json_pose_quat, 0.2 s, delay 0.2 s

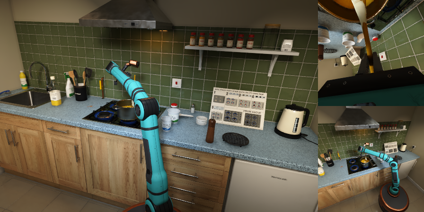R 467 576 297, 71 -35 -62, 44 90 1, 13. Base. Camera -687 -525 720, 75 56 -36, 60 -80 3
{"arm": {"position": [0.467, 0.576, 0.297], "rotation": [0.427, 0.207, 0.875, -0.096], "gripper": 0.013}, "base": [0.000, 0.000, 0.000]}

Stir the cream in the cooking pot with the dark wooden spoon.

{"arm": {"position": [0.420, 0.574, 0.291], "rotation": [0.369, 0.196, 0.902, -0.111], "gripper": 0.000}}
